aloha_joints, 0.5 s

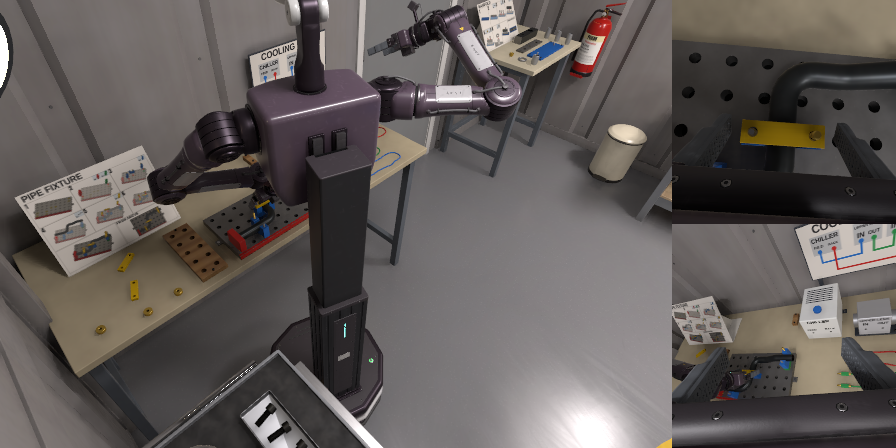R joints 87 125 -60 123 -50 50 -78, 375 -381 567, 62 61 -50, 51 -79 -33, 110. L joints 36 35 -92 110 -15 -85 -58, 376 80 84, 54 18 -82, 31 -95 0, 100. Torso joints 934. Base. Camera -818 340 1126, 64 -31 -70, -42 -91 0
[0.632, 0.618, -1.614, 1.919, -0.257, -1.477, -1.018, 0.91, 1.513, 2.177, -1.041, 2.148, -0.872, 0.874, -1.361, 1.00, 0.934, 0.000, 0.000, 0.000]

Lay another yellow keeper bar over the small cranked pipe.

[0.446, 0.622, -1.353, 2.012, -0.132, -1.689, -1.143, 0.91, 1.514, 2.176, -1.037, 2.149, -0.874, 0.874, -1.359, 1.00, 0.933, 0.000, 0.000, 0.000]
